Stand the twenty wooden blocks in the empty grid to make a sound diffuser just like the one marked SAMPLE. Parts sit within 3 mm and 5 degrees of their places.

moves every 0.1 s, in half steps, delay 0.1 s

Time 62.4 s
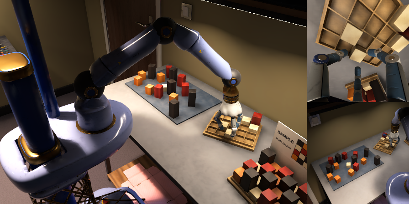C534 R580688472511599494587487453056t500464646i531518647m468518647e507579477

R438468565500502503500
R432482571502502504500
R430488577502502504500
R427488577502502504500
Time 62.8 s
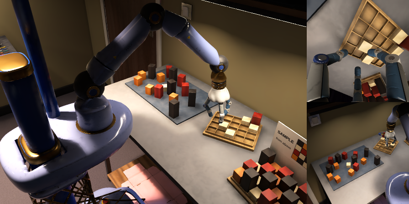C534 R569680483511599495587488452056t500464646i531518647m468518647e496569483

R429488576
R429488576502502504500
R429486576
R429486576502502504500
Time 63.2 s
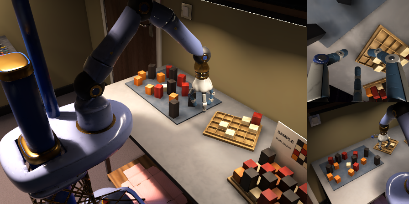C534 R551677502509600496587491451056t500464646i531518647m468518647e485563490

R429488576502502504500
R430490577502502504500
R429492576502502504500
R429494576502502504500
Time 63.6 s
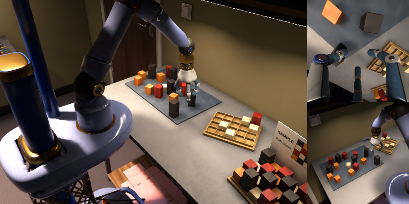C534 R535675519506600497586493450056t500464646i531518647m468518647e475559496

R427496577502502504500
R429500578502502504500
R429500576
R429500576503502503500
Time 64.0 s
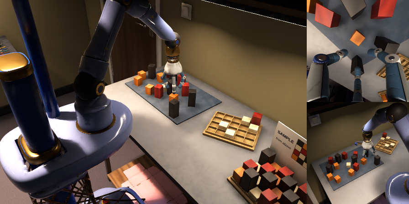C534 R519674536504600498585496448056t500464646i531518647m468518647e466558501

R430500574503502503500
R431502575502502504500
R430502577
R432504571503500503500
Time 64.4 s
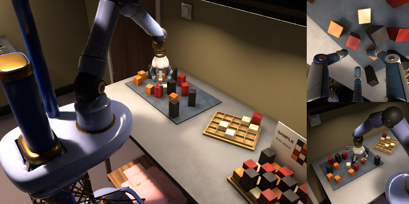C534 R503674552502600499585498447056t500464646i531518647m468518647e459560507

R442508561503500503500
R458516545
R478526526502502501500
R491524511
